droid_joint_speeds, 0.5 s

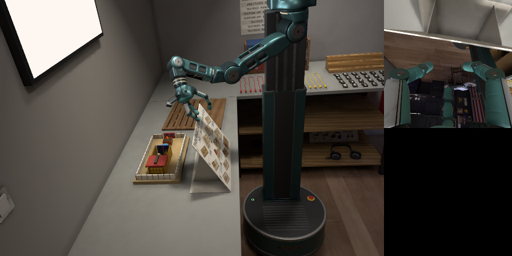R joints 72 58 58 41 -110 156, 318 -435 339, -2 51 -86, -93 31 20, 70, tips 0 -43 153, 37 22 152, -37 21 152. Torso joints 785. Base. Camera 1622 -278 992, -86 -14 -48, -9 99 -11

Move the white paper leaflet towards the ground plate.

[-0.29, -0.24, 0.61, 0.27, -0.11, 0.30, 0.52, 0.000, 0.000, 0.000, 0.000, 0.000, 0.000, 0.000, 0.000, 0.000, 0.000, 0.000, 0.000, 0.000]
